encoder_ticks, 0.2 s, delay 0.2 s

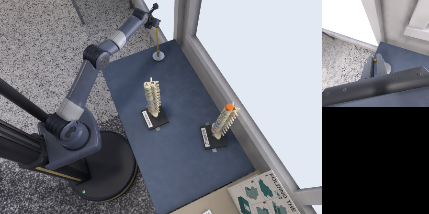R joints -33 68 21 3 49 -5, 739 447 321, 54 39 -75, 59 -81 0, 10. Torso joints 535. Base. Camera 382 -516 1287, 14 40 -91, 92 -40 -3
1676,2824,2285,2082,2610,1994,10,535,0,0,2048

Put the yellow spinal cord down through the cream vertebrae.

1681,2791,2192,2076,2731,2009,1,535,0,0,2048
